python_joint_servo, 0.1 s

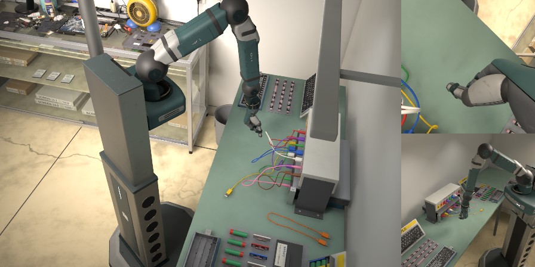R joints 23 53 117 -2 -140, 466 -210 104, 41 -60 -68, -23 66 -72, 0, tips 49 47 118, 17 62 124, 5 40 64. Torso joints 838. Base. Camera -528 -981 1255, 46 56 -69, 77 -63 0
arm.servo_j([0.405, 0.932, 2.041, -0.043, -2.436])
arm.gripper.move(0.000)
arm.move_thumb(0.049, 0.047, 0.118)
arm.move_index(0.017, 0.062, 0.124)
arm.move_middle(0.005, 0.040, 0.064)
torso.move(0.838)
base.move(0.000, 0.000, 0.000)

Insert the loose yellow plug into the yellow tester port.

arm.servo_j([0.405, 0.920, 2.075, -0.050, -2.393])
arm.move_thumb(0.049, 0.046, 0.119)
arm.move_index(0.016, 0.061, 0.124)
arm.move_middle(0.006, 0.040, 0.064)
